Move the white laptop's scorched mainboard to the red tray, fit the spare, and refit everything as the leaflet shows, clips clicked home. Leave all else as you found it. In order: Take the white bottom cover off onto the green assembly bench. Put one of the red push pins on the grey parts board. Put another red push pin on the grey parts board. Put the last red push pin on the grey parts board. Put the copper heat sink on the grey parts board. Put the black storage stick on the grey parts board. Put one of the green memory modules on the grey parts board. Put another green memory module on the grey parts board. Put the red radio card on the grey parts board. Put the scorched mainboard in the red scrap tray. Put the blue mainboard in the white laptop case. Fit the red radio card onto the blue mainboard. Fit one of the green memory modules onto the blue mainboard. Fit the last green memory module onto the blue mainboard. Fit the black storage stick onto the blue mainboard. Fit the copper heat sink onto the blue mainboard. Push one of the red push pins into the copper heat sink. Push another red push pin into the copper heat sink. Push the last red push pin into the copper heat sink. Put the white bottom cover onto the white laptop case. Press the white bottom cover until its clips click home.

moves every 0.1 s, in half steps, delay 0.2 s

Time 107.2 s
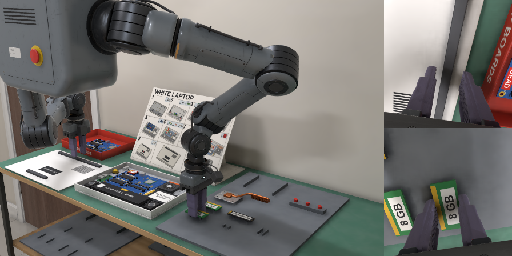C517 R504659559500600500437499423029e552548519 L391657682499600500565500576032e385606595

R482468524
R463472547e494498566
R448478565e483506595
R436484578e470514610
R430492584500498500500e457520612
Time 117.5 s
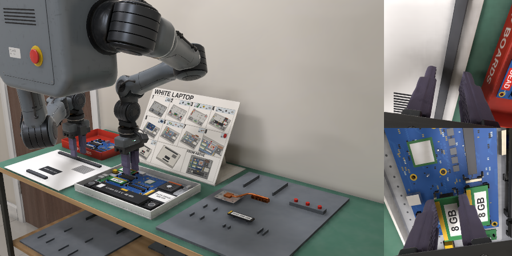C517 R448654627500600500438500422029e501553587 L391657682499600500565500576032e385606595

hold
R502510502
R502520502
R500520500
R500516498
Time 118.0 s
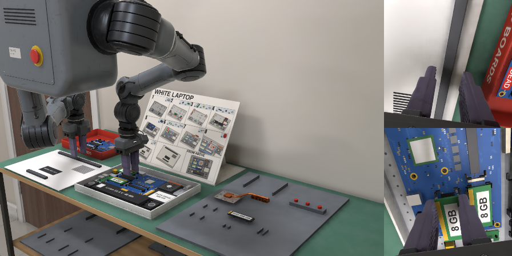C517 R449656628500600500438500422029e500553587 L391657682499600500565500576032e385606595

R500512500
R500510500
R500506500
R500504500
hold
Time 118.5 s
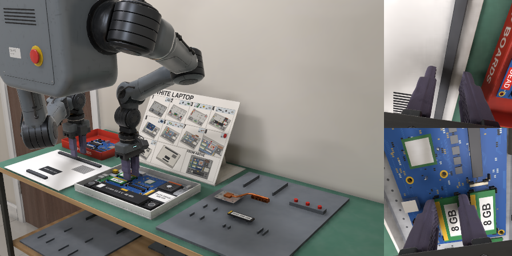C517 R449659628500600500438500421029e499556586 L391657682499600500565500576032e385606595

hold
R500500500
hold
hold
hold
R500500500500500500510
R500500500500500500505
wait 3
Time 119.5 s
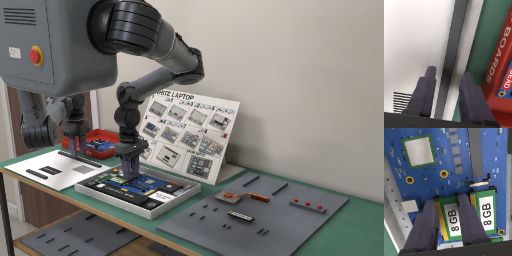C517 R449659628500600500438500422029e499556587 L391657682499600500565500576032e385606595

hold
hold
R500492500
R502480498
R515472489500500500497
R530468477
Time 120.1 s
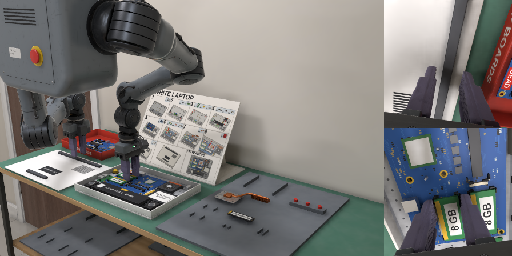C517 R448659628500600500438500422034e499556587 L391657682499600500565500576032e385606595

R552470459
R568472444
R578482435e589480452
R583494432e586484444
R583500432e580490435
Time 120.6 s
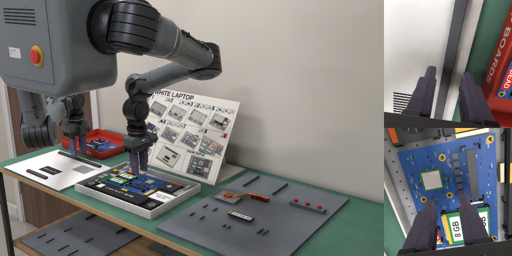C517 R459650619500600500438500422031e514551581 L391657682499600500565500576032e385606595

R583502432e577486431
R583502432498502500500e571482428
R583500432e568482420
R583500432e562484414
R583500432500500500500e559478409
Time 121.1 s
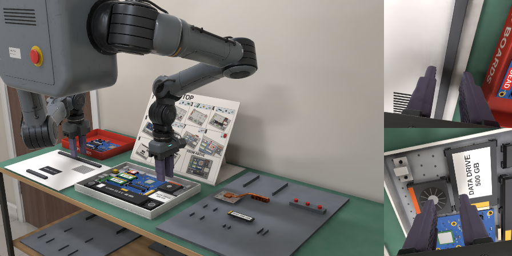C517 R482650600500600500438500422031e536547563 L391657682499600500565500576032e385606595

R583500432e551476406
R583500432e543476404
R583502430e536476401
R583500432500502500500e530472398
R583500432
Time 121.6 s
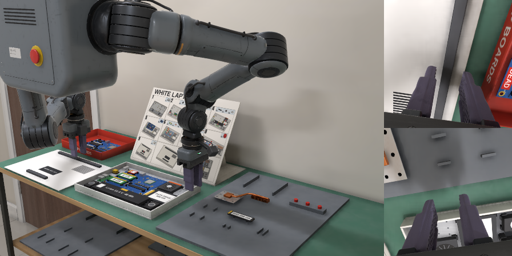C517 R505650581500600500437500422031e550541538 L391657682499600500565500576032e385606595

R583502432
R578510435
R572518441
R554522455
R535520471
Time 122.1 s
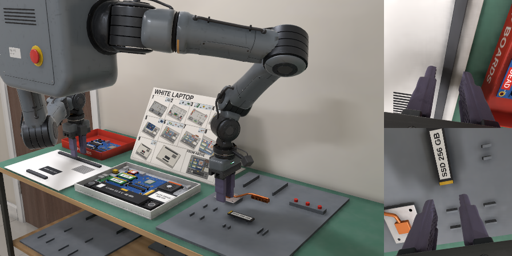C517 R527651562500600500437500423031e555535510 L391657682499600500565500576032e385606595

R519512486
hold
hold
hold
hold
